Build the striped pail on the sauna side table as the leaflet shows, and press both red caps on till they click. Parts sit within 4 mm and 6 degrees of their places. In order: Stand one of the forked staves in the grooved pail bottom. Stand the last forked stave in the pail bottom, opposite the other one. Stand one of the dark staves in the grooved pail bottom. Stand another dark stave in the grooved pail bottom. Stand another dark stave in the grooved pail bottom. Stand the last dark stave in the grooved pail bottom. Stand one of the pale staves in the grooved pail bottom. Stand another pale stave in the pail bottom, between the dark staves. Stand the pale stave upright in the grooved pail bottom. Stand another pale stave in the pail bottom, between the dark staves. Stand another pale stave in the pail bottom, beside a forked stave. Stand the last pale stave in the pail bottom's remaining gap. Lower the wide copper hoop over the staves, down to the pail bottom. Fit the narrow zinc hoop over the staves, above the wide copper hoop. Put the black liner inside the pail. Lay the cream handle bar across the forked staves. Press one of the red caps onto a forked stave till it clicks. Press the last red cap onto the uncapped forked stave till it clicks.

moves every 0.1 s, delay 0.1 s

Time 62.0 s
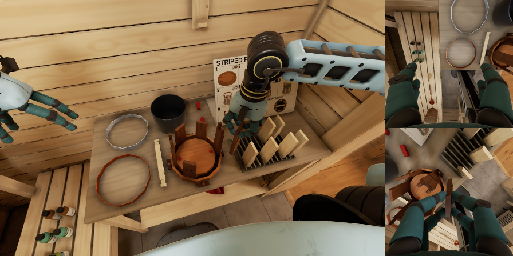C555 R530599315503600499580497441005t519490630i519511630m481510630r481489630e603541299 L411576306500600500597500526112t519566631i519434631m481434631r481566631e377533239 E485554

R460546475500516502500
R473540483500511502500
R485532489
R493522494
R498514496500501501500
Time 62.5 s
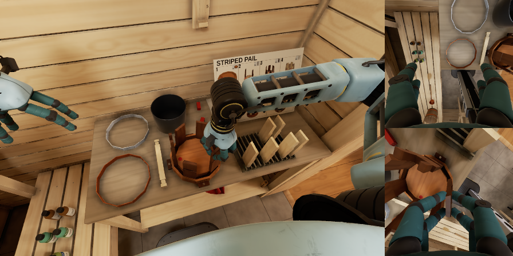C555 R519615308501600499570498429005t519490630i519511630m481510630r481489630e593546307 L411576306500600500597500526112t519566631i519434631m481434631r481566631e377533239 E485554

hold
hold
hold
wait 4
R502500500
hold
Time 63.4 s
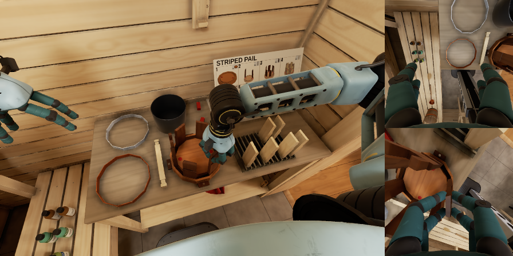C555 R519616308501600499570498429005t519490630i519511630m481510630r481489630e593546308 L411576306500600500597500526112t519566631i519434631m481434631r481566631e377533239 E485554

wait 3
R500500499
R500501500e498497501
R500503500
R500505500
R500509499
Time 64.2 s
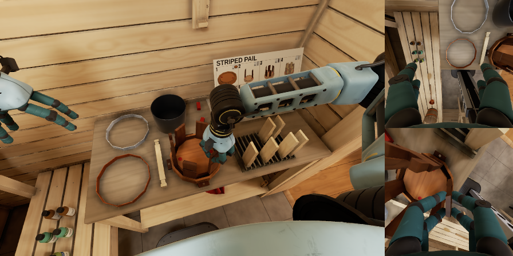C555 R519617308501600499570498429005t519490630i519511630m481510630r481489630e593546308 L411576306500600500597500526112t519566631i519434631m481434631r481566631e377533239 E485554

R501512499
R501514499501500501500
R501515499
R501511499
R501506499500500500500
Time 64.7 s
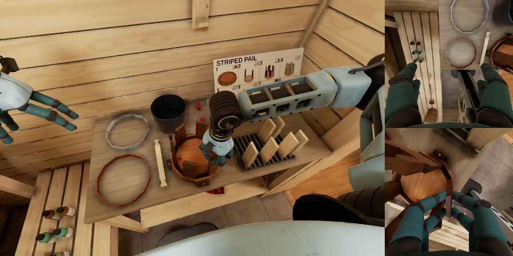C555 R519623308500600499570499429005t519490630i519511630m481510630r481489630e593549308 L411576306500600500597500526112t519566631i519434631m481434631r481566631e377533239 E485554

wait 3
Rt500507497i500490495m500489495r500512495
R500501499t500501500i500501500m500499500r500499500
Rt500498500i500502500m500502500r500498500
R500499499t500496500i500504500m500504500r500496500
R501493499t500494500i500505500m500507500r500494500
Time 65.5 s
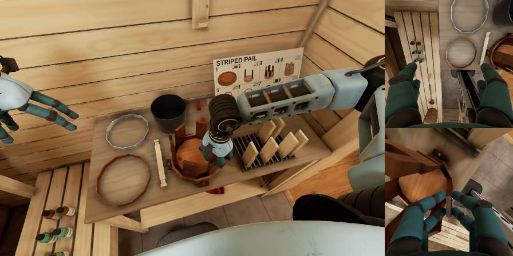C555 R519624308501600499570499429010t519487630i519513630m481513631r481487630e592549308 L411576306500600500597500526112t519566631i519434631m481434631r481566631e377533239 E485554

R502483500500499500500t500494501i500506501m500507500
R506467501500496500500i500504501m500505500
R514456502500489500500m500502500
R531460507500474500500
R550475512500458500500
